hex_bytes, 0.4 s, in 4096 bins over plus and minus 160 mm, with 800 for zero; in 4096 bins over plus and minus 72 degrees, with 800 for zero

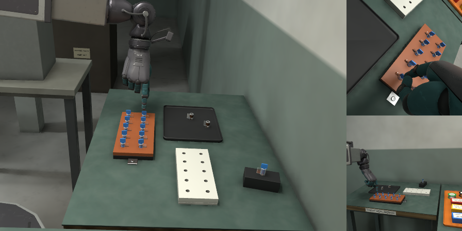R -72 419 942, -7 93 37, 2 37 -93, 0, tips 33 78 94, 28 110 116, 5 29 74, -8 26 68, -19 28 64. Base. Camera 495, 3 46 89, 100 -7 0

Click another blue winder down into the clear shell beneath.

5ED7EE7F4800800800FFF800800800800800800800800800800800800800800800800800800
